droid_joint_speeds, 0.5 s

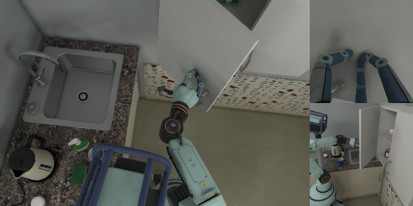R joints -30 -31 120 -86 49 121, 420 13 521, 93 -32 -17, -3 -54 84, 13, tips 0 -30 147, 7 3 148, -6 2 147. Torso joints 270. Camera -6 146 1341, 34 1 -94, 7 -100 2

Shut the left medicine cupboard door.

[0.69, 0.29, -0.28, 0.22, -0.60, -0.15, 1.00, 0.000, 0.016, 0.000, 0.000, 0.000, 0.000, 0.000, 0.000, 0.000, 0.000]
